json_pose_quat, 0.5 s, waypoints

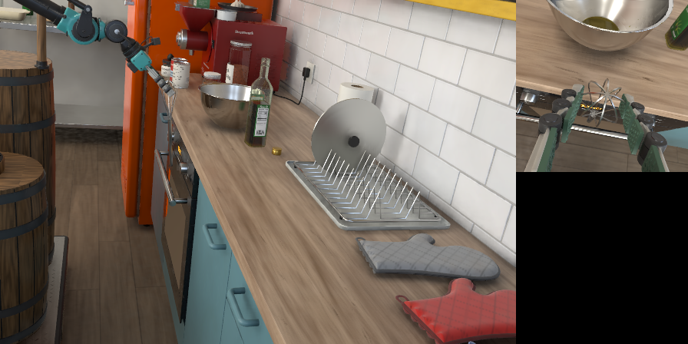R 168 577 1033, 0 71 -70, 100 1 1, 47. Camera 2014 325 1469, -89 30 -35, 27 95 13
{"arm": {"position": [0.168, 0.577, 1.033], "rotation": [0.272, -0.648, -0.656, -0.275], "gripper": 0.047}}

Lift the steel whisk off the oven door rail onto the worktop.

{"arm": {"position": [0.231, 0.562, 1.090], "rotation": [0.106, -0.534, -0.801, -0.250], "gripper": 0.038}}
